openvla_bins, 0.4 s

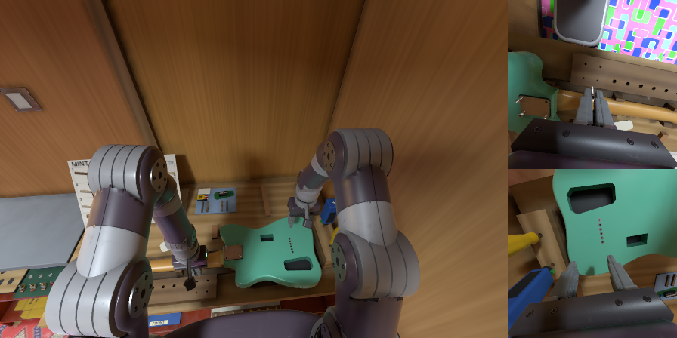R 164 191 786, 0 71 70, -99 7 -7, 54. L -187 332 710, 0 72 70, -100 7 -7, 8. Base. Camera 845, 0 -72 -70

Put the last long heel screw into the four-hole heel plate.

128 128 128 128 128 128 146 174 89 130 128 128 127 0 128 128 128
